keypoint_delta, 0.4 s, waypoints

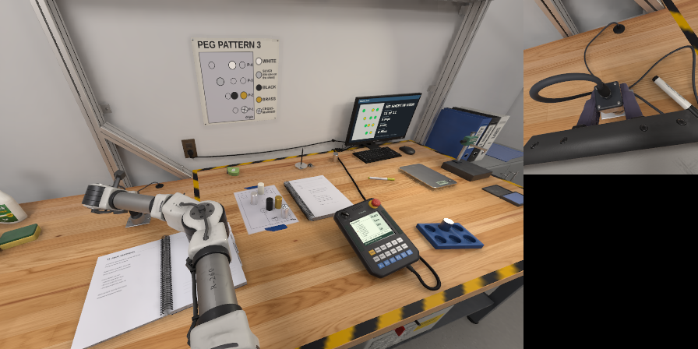R -508 510 610, -22 68 70, 96 1 28, 32. Base. Head -18 32. Camera 1492, 0 53 85, 100 0 0

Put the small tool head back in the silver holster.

R495502510530499509470498491
